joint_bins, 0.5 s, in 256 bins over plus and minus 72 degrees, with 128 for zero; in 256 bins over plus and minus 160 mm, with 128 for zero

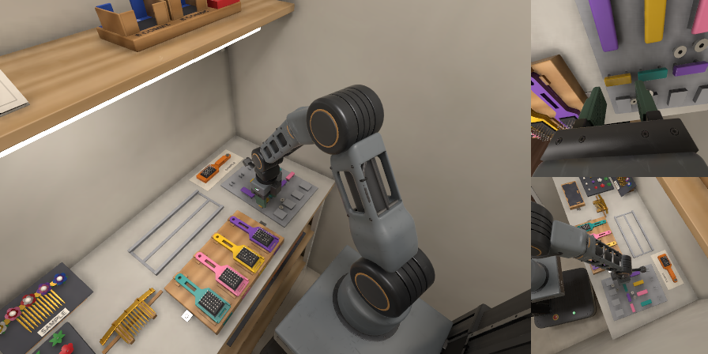R joints 12 33 112 0 35 -18, 476 -84 58, 1 0 -100, 11 -99 0, 47. Torso joints 493. Base. Camera 89 321 759, 47 -49 -73, -71 -70 1

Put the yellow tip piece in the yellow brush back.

128 130 128 128 126 128 127 128 128 128 128
